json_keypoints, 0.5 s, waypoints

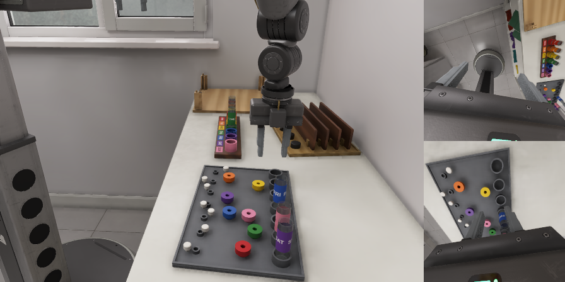R 166 -680 134, 0 0 -100, 47 -88 0, 44. L 457 10 418, 0 0 -100, 0 -100 0, 110. Camera -478 -911 473, 77 47 -42, 52 -85 0
{"right": {"points": [165.8, -680.2, 254.2, 150.8, -652.2, 134.2, 180.8, -708.2, 134.2]}, "left": {"points": [457.3, 9.9, 537.7, 457.3, -55.0, 417.7, 457.2, 75.0, 417.7]}}

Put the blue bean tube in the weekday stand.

{"right": {"points": [118.1, -724.1, 240.0, 103.6, -695.5, 120.1, 133.1, -751.8, 119.9]}, "left": {"points": [457.2, 10.0, 537.6, 457.7, -55.0, 417.6, 456.6, 75.0, 417.7]}}
